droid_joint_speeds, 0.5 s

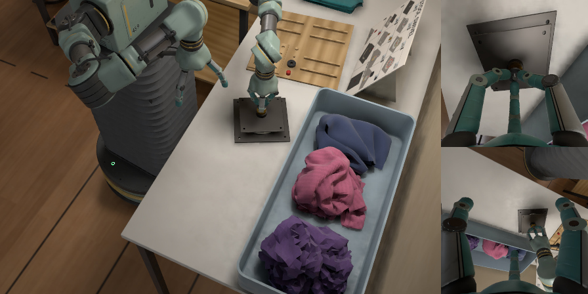R joints 116 38 -85 102 -114 133 110, 443 -183 1117, 0 0 -100, 0 100 0, 142, tips 0 -82 147, 71 41 147, -71 41 147. L joints 88 12 -91 76 -125 106 86, 555 22 876, 0 0 -100, 56 83 -1, 15, tips 0 14 146, 14 -8 146, -13 -8 146. Torso joints 312. Base. Camera 987 -871 2110, -31 46 -83, 84 54 -2

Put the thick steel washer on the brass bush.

[0.00, 0.00, 0.00, 0.00, 0.00, 0.00, 0.00, 0.00, 0.000, 0.000, 0.000, 0.000, 0.000, 0.000, 0.000, 0.000, 0.000, -0.04, 0.00, -0.01, 0.00, -0.02, -0.03, 0.02, 1.00, 0.000, 0.000, 0.000, 0.000, 0.000, 0.000, 0.000, 0.000, 0.000, 0.000, 0.000, 0.000, 0.000]
